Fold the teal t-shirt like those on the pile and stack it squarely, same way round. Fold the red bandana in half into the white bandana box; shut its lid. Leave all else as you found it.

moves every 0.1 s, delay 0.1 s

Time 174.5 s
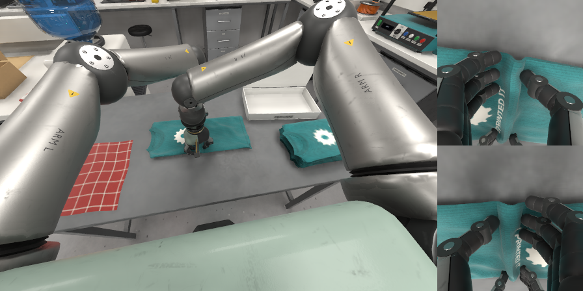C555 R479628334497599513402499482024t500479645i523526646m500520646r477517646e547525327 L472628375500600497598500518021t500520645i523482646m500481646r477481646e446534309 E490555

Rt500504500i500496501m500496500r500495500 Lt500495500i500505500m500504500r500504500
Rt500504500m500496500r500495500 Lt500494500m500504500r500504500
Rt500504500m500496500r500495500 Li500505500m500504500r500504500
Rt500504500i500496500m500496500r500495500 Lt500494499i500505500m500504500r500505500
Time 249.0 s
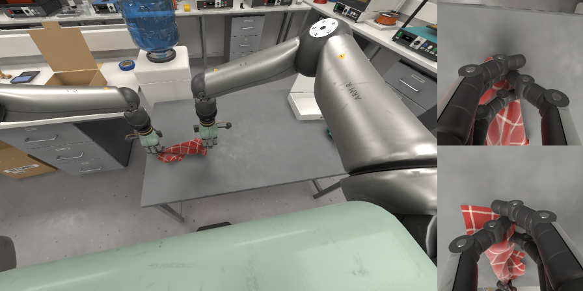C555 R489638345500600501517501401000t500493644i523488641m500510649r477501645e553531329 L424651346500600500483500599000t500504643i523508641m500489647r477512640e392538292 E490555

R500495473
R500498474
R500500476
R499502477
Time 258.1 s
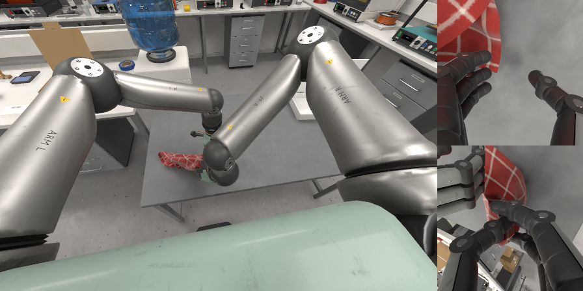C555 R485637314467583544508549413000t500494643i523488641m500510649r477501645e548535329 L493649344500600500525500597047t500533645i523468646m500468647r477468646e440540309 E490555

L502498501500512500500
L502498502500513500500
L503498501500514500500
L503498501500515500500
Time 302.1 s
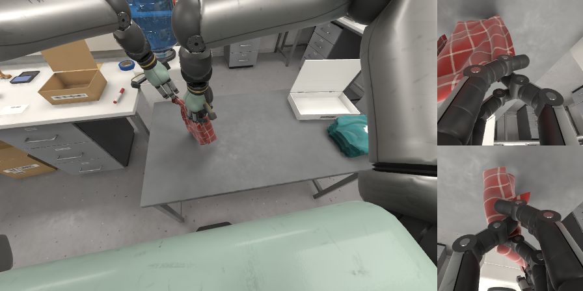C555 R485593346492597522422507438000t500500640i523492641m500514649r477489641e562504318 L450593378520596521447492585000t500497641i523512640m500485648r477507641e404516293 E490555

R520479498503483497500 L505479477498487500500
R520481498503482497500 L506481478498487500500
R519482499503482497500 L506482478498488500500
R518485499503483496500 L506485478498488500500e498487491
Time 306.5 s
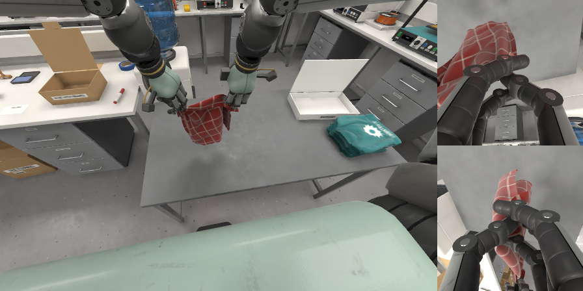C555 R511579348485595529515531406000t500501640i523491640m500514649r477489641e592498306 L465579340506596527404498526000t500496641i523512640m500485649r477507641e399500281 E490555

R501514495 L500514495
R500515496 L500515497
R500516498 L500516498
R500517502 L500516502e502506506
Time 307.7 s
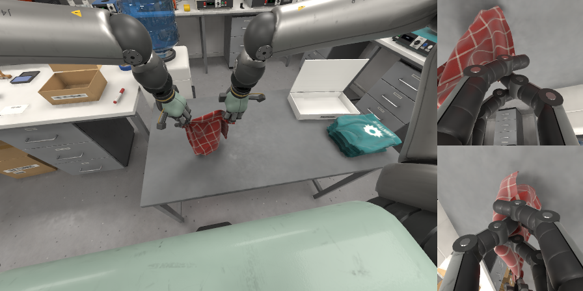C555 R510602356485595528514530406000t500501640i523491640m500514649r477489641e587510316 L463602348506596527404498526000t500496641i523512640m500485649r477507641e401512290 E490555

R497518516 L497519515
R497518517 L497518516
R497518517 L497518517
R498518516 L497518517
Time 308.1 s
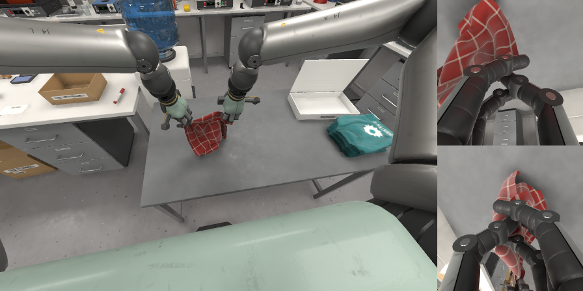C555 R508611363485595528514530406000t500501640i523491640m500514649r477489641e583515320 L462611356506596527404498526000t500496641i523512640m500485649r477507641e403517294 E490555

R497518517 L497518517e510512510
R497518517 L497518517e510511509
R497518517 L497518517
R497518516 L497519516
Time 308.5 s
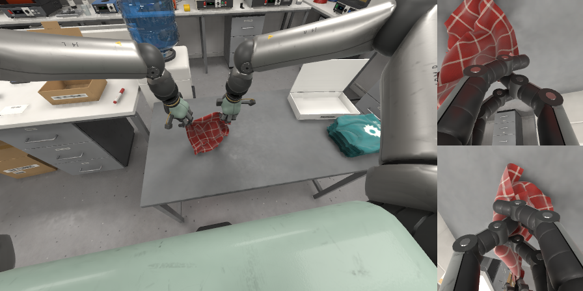C555 R507619371485595528514530406000t500501640i523491640m500514649r477489641e579521323 L461619364506596527404498526000t500496641i523512640m500485649r477507641e407522297 E490555

R497518516 L497518516
R497518516 L497518515
R498519515501499500500e487513507 L497519515
R498518515e487512506 L497518515
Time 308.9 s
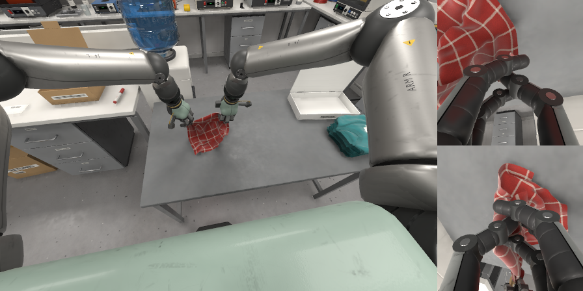C555 R506628379485595528514530406000t500501640i523491640m500514649r477489641e575526326 L459628371506596527404498526000t500496641i523512640m500485649r477507641e410529301 E490555

R497518515 L498518515
R497517514 L498517515
R498515514 L497516515
R498514514 L497514514
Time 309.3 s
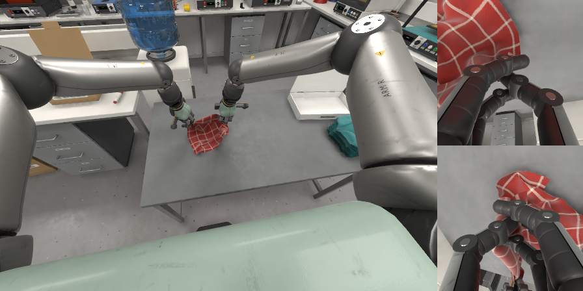C555 R504636386485595528515530406000t500501640i523491640m500514649r477489641e570532328 L458636378506596527404498526000t500496641i523512640m500485649r477507641e415535304 E490555

R497514515 L498513514
R497513514 L497513514
R498511514 L497511514
R498509514 L498510513
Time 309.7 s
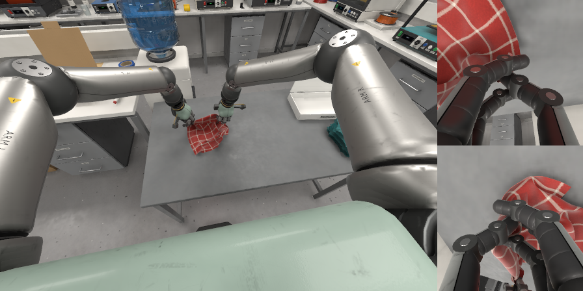C555 R503642393485595528515530406000t500501640i523491640m500514649r477489641e564538330 L457642385506596526404498526000t500496641i523512640m500485649r477507641e420541306 E490555

R497509513 L498509513
R497507513e489518502 L498508513
R498507512 L497507513
R498506511 L498507512
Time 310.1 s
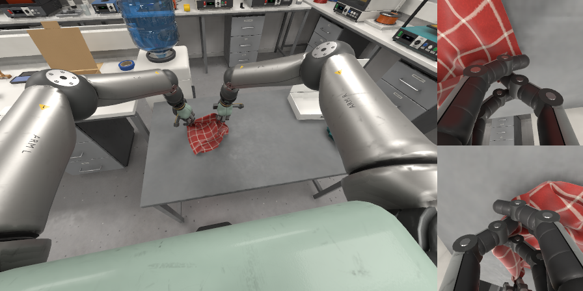C555 R502646399485595528515531406000t500501640i523491640m500514649r477489641e560544330 L456647391506596527404499526000t500496641i523512640m500485649r477507641e427547308 E490555

R497505511 L498505511
R498504510 L498505509
R498504508 L498504508
R499502505501500500500 L499502504
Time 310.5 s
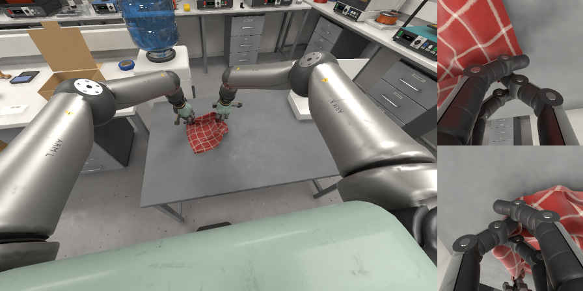C555 R501649404485595528515530406000t500501640i523491640m500514649r477489641e555547330 L455650397506596527404499526000t500496641i523512640m500485649r477507641e433552309 E490555

hold
hold
hold
hold
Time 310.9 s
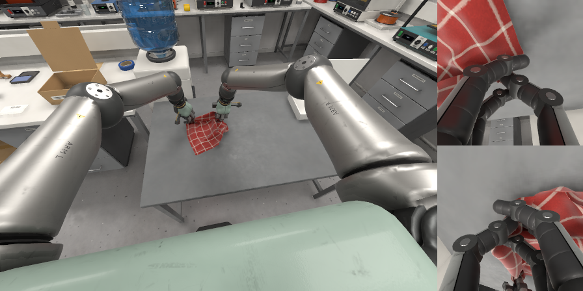C555 R501650405485595529515531406000t500501640i523491640m500514649r477489641e554548330 L455650398506596527404498526000t500496641i523512640m500485649r477507641e434552309 E490555

hold
L499499497
hold
hold
hold
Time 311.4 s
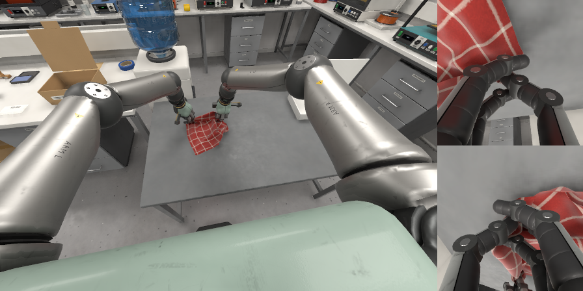C555 R501650405485594529515531406000t500501640i523491640m500514649r477489641e554548330 L455650397506596527404498526000t500496641i523512640m500485649r477507641e433552309 E490555

Rt500508495i500504502m500481492r500504502 Lt500490493i500496502m500518493r500496502
R501499499t500490502i500521506m500498496r500516505 L499499498t500510501i500483505m500502497r500482505
Rt500471505i500534506m500517497r500537506 Lt500532504i500463507m500486498r500462506
R500499499t500465505i500536504m500523497r500539504 Lt500538505i500461505m500479498r500460504
Rt500470503i500524501m500522499 Lt500533503i500472502m500478499
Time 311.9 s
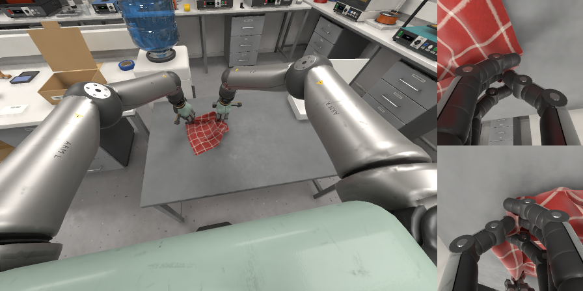C555 R501650405485594529515531406016t500486643i523514646m500521647r477511646e554548330 L454650397506596527404498526015t500512644i523489646m500479647r477483647e433552309 E490555

Rt500480501i500518500m500512500r500519500 Lt500522500i500482499m500487499
Rr500511500 Lt500511499i500489499
Lm500499500
Lt500502500
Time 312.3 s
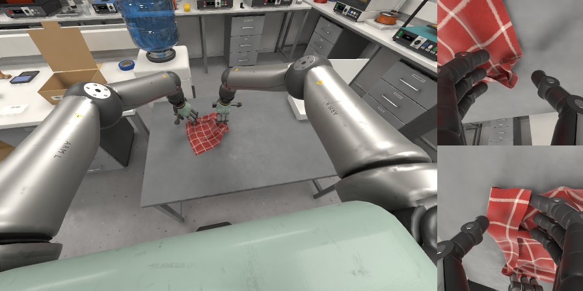C555 R501650405485595529515531406057t500462645i523536647m500537647r477536647e554548330 L454650397506596527404498526058t500538645i523464647m500462646r477463647e433552309 E490555

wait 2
R500498499
hold
R501498499 L499498497
R501498499
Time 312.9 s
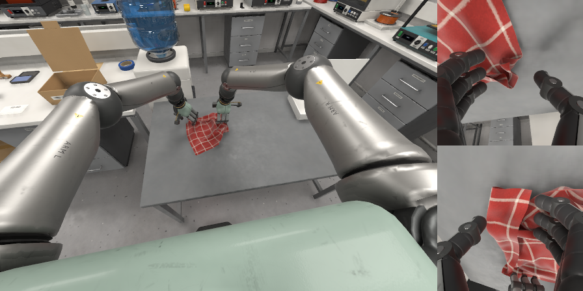C555 R501650405485594529515531406058t500461645i523537647m500537647r477537647e554548330 L454650397506596527404498526059t500539645i523463646m500462646r477462647e433552309 E490555

L499497498
R501498499
R501498499
R501497499 L499498498
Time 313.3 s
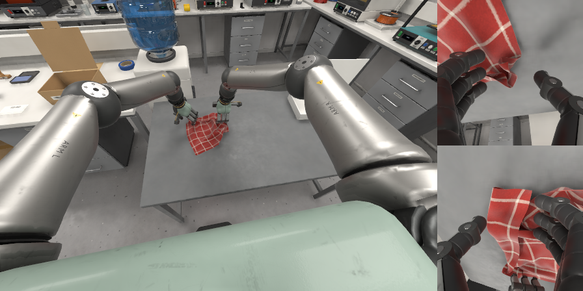C555 R502649406485594529515531406058t500461645i523537647m500537647r477537647e555548330 L454649397506596527404498526059t500539645i523462646m500462646r477462647e433551309 E490555

L499497498
R500497499 L499497498
R501497499 L499497497
R501497499 L499497497
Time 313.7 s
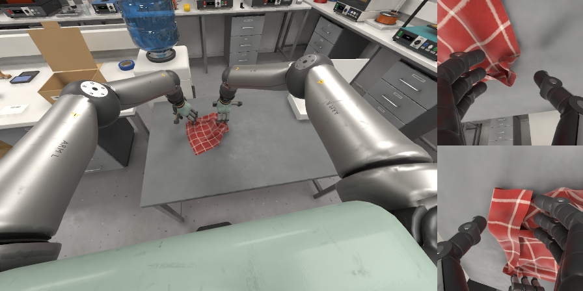C555 R502649406485594529515531406058t500461645i523537647m500537647r477537647e555547330 L454649397506596527404498526059t500539645i523462646m500462646r477462647e432551309 E490555

R501497498 L499497498
R501496498 L498497498
R501495499 L498496498
R501494499 L498494497
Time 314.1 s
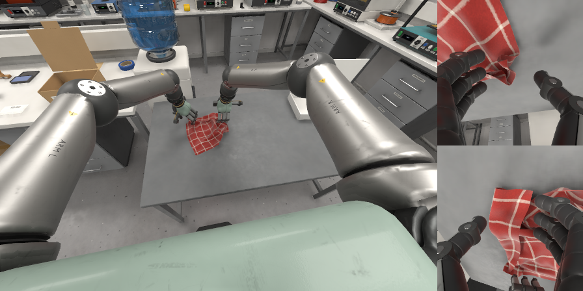C555 R502648406485594529515531406058t500461645i523537647m500537647r477537647e555546330 L453648397506596527404498526059t500539645i523462646m500462646r477462647e431550308 E490555

R501492498 L498492496
R502490497 L497490496
R502489497 L498489496
R502489497 L497488495
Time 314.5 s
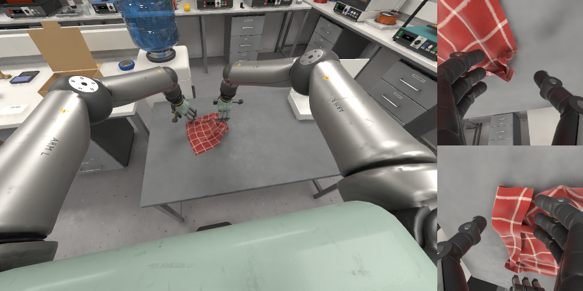C555 R503644406485594529515531406058t500461645i523537647m500537647r477537647e557544330 L453644397506596527404498526059t500539645i523462646m500462646r477462647e429547308 E490555

R502488497 L497488494
R502488497 L497488495
R502489497 L498489495
R502490497 L497490495
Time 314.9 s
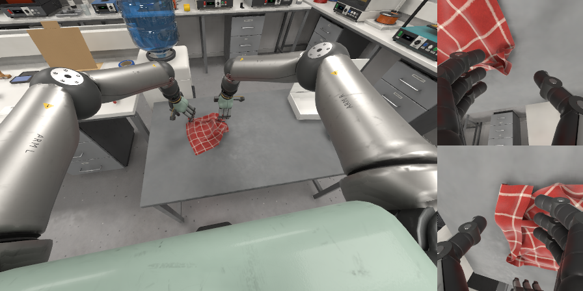C555 R504640405484594529515531406058t500461645i523537647m500537647r477537647e559541330 L452640395506596527404498526059t500539645i523462646m500462646r477462647e425543307 E490555

R503491497 L497491495
R503492496 L497492495
R502492496499500500500 L497493494500501500500
R502492496 L498492494500502501500
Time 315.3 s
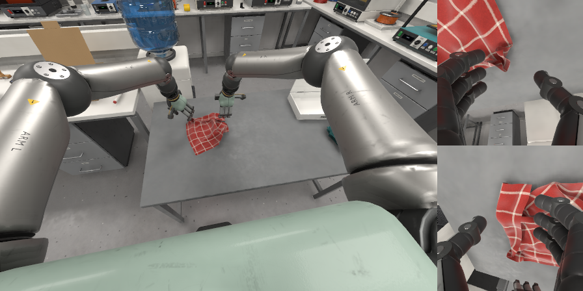C555 R505636404485595529515531406058t500461645i523537647m500537647r477537647e561538330 L450636393506596527404498526059t500539645i523462646m500462646r477462647e422540306 E490555

R503492496 L498492494500504501500
R504493495499500499500 L498493494499505501500
R504493495 L497493494499505501500
R503493495499500499500 L497492494499505501500
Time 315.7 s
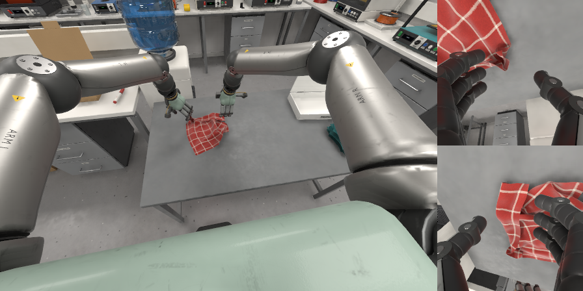C555 R506633403485595527515530406058t500461645i523537647m500537647r477537647e563536329 L450633391506596526405497532059t500539645i523462646m500462646r477462647e420537306 E490555

R504493495499500499500 L497493493499506502500
R504493494499500499500 L498494493499508502500
R504493494498500499500 L498493493499509502500
R504493494498501499500 L497493493499509502500
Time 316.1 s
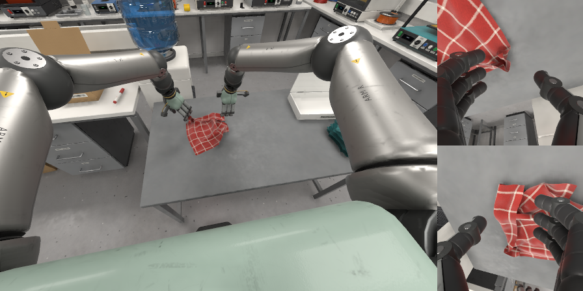C555 R508631401486596526515528405058t500461645i523537647m500537647r477537647e564534329 L449631389506597524409495542059t500539645i523462646m500462646r477462647e419534305 E490555

R504493493498500499500 L497494492499510503500
R505493493498500498500 L497494492499511503500
R505493493498500498500 L498493492498511503500
R505494492498500498500 L498494492498512503500
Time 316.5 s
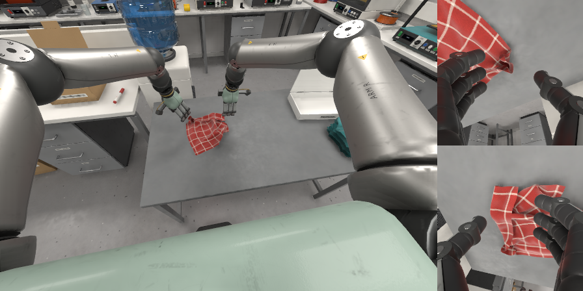C555 R510628398489597523516525404058t500461645i523537647m500537647r477537647e565531328 L448628386506598521417493556059t500539645i523462646m500462646r477462647e418530304 E490555

R506494492497500499500 L498494492498513503500
R505494492497500499500 L497494491499513503500e499500500
R505494492498500498500 L497494490499514503500e499502501
R505495491498500498500 L497495490498514504500
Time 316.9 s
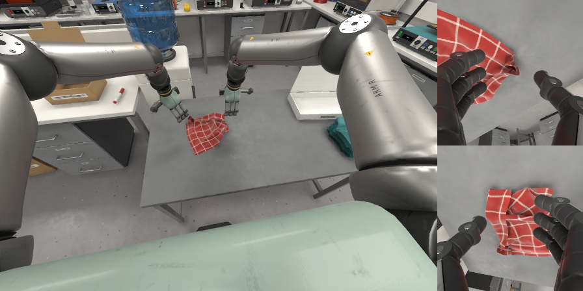C555 R512626395491598519516521404058t500461645i523537647m500537647r477537647e566529328 L446626383505598518430491571059t500539645i523462646m500462646r477462647e417529303 E490555

R505495491497501498500 L498495491498515504500
R506495491497501498500 L499495491498515504500e503501501
R506495491497500498500 L498495491498516504500e502502501
R507496491497500497500 L497496490498517504500
